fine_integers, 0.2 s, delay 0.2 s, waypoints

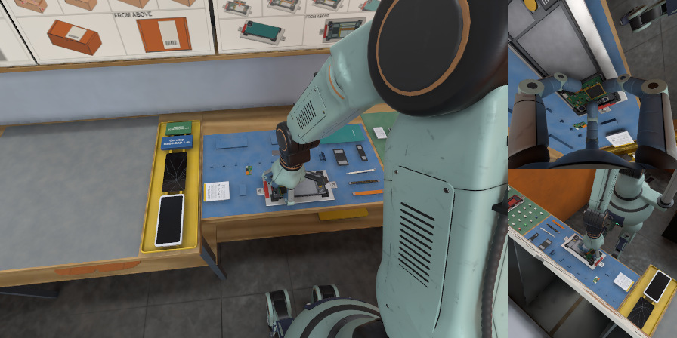R 360 77 844, -1 0 -100, -51 86 1, 35, tips 0 -26 132, 21 13 132, -23 13 132. Base. Camera 42 203 1488, 53 -6 -85, -10 -99 0
35969,7675,84427,8311,-30248,-73,3546,0,-2603,13245,2138,1268,13224,-2280,1311,13225,0,0,0

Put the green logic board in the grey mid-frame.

35969,7658,84411,8300,-30255,-74,4023,0,-2925,13240,2436,1416,13226,-2586,1453,13227,1,29,-5
